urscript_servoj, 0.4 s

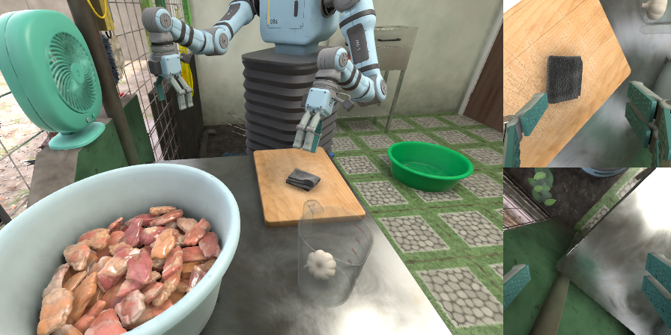R joints 60 -12 55 -7 -115 8, 527 -114 203, 0 0 -100, 0 100 0, 120. L joints 5 26 125 20 -98 -69, 407 307 135, 50 7 -87, 86 12 50, 90. Torso joints 358. Camera 967 597 463, -63 -56 -54, -65 76 -3
servoj([1.0454, -0.2175, 0.9602, -0.1198, -2.0132, 0.1379]) # right
rq_move(0) # right
servoj([0.0836, 0.4522, 2.1754, 0.3410, -1.7031, -1.2071]) # left
rq_move(64) # left
set_torso([0.358])

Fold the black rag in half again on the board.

halt
